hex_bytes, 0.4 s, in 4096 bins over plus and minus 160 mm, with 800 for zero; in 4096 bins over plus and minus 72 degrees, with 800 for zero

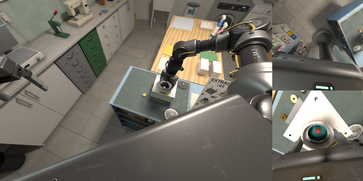R 228 611 439, 0 100 0, 59 0 -81, 96. L -386 290 174, 0 100 0, 94 0 34, 110. Base. Head -20 58. Camera 743, 0 85 53, 100 0 0

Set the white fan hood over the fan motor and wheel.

7FC809832800800800382800800800800800800000800800800800800
